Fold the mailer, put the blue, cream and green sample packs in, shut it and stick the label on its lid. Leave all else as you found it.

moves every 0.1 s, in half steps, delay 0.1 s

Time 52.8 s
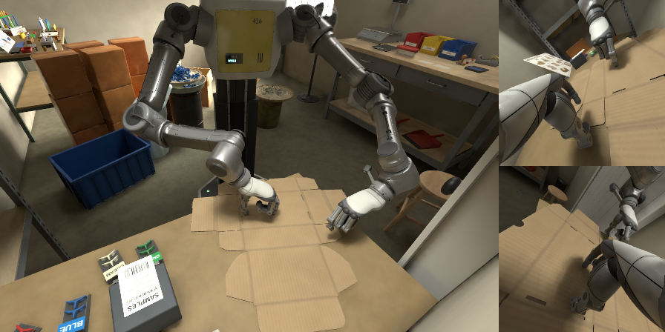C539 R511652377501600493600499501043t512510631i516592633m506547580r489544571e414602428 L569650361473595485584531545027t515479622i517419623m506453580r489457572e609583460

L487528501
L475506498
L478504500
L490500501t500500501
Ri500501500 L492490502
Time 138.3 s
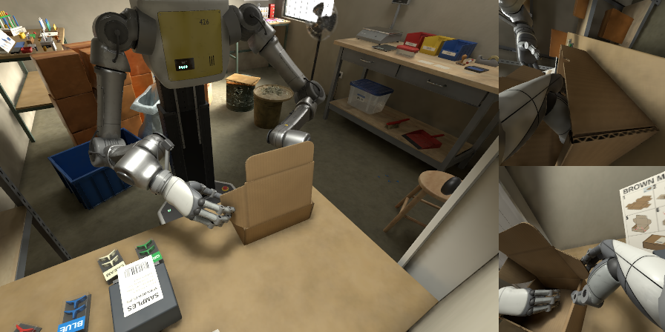C539 R486621360575558531544490411050t513519634i524586635m506584635r489584631e379632425 L526651377522578441590507543066t512490634i524409635m506408635r488407631e565605499

R557498540477500506500i501495500e555518529
R567498522477500506500i501495500
R570500503477502506500i501497500
R530500498482502505500e518496490 Li508495500
R459500504
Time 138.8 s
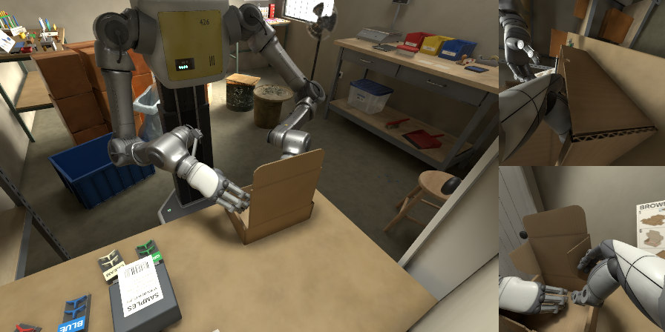C539 R500621366572568516544475414046t513519634i525580635m506583635r489583631e391634429 L526651378522578441590508543066t512490634i525408636m506408635r488407631e565605499

R411494504496500502500i500502500
R403484501493502503500i500503501
R432464501486504507500t499497500i500506500m500504500r500503500 Li507497500
R476438511478508512500t499493500i500508500m500507500r500507500
R503420517473510516500t499492500i500508499m500508500r500508500
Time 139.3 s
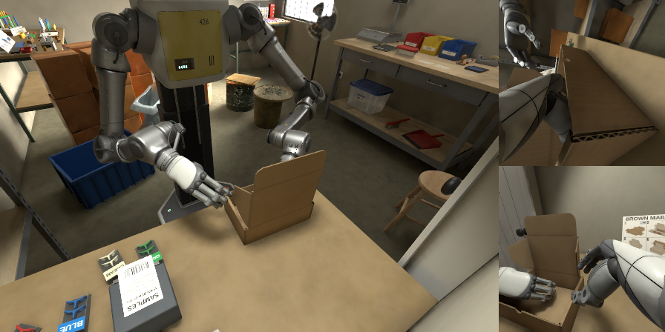C539 R481616367568573507542468415051t513517634i525584636m506585635r489585631e377633431 L526651377522578441590508543066t512490634i525408635m506408635r488407631e565605499

R513414520469510518500i500505500
R517420518467512517500 Li507496500
R521426516469514515500
R534438510471514515500
R552452505471514515500
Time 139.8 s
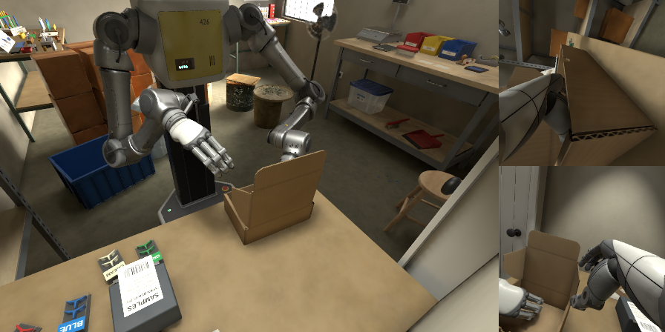C539 R485595370556580477538451422064t512511634i525591635m506591635r489592631e394632423 L526651377522578441590508543066t512490634i525408635m506408635r488407631e565605499

R567464501470516514500e576478461 Li507496501
R574474496470518514500e564470449
R577478496471518512500e563462443
R578480494471518512500e561452437
R570490484476514508500e547454442
